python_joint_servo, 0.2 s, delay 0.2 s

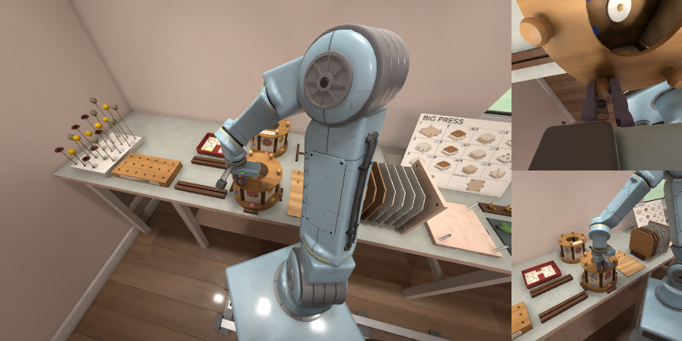R joints 17 15 39 127 -28 48 49, 410 99 957, 1 -1 -100, -50 -87 0, 17. Torso joints 473. Base. Head -18 49. Camera 14 160 1458, 63 -20 -75, -31 -95 0
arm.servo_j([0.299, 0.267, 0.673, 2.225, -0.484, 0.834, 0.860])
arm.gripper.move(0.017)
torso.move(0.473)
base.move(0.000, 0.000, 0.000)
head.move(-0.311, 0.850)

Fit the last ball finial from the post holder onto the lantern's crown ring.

arm.servo_j([0.286, 0.289, 0.661, 2.238, -0.495, 0.800, 0.888])
arm.gripper.move(0.000)
torso.move(0.472)
